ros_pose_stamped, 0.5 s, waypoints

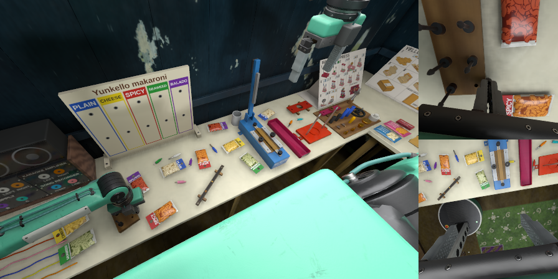R 394 -442 520, 0 0 -100, 1 -100 0, 110. L 449 144 42, -2 0 -100, 0 -100 0, 4. Base. Camera 135 -22 747, 57 -28 -78, -43 -90 1
right_pose: {position: {x: 0.3944, y: -0.4424, z: 0.5196}, orientation: {x: 1.000, y: 0.004, z: -0.001, w: 0.001}}
right_gripper: {position: 0.1100}
left_pose: {position: {x: 0.4489, y: 0.1439, z: 0.0425}, orientation: {x: -1.000, y: 0.002, z: 0.010, w: 0.001}}
left_gripper: {position: 0.0043}
base: {forward: 0.0000, left: 0.0000, turn_left: 0.000}

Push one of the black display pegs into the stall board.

right_pose: {position: {x: 0.3945, y: -0.4421, z: 0.5196}, orientation: {x: 1.000, y: 0.004, z: -0.002, w: 0.001}}
left_pose: {position: {x: 0.4531, y: 0.1380, z: 0.0828}, orientation: {x: -1.000, y: 0.003, z: -0.002, w: 0.001}}
left_gripper: {position: 0.0000}
base: {forward: 0.0001, left: -0.0001, turn_left: 0.000}
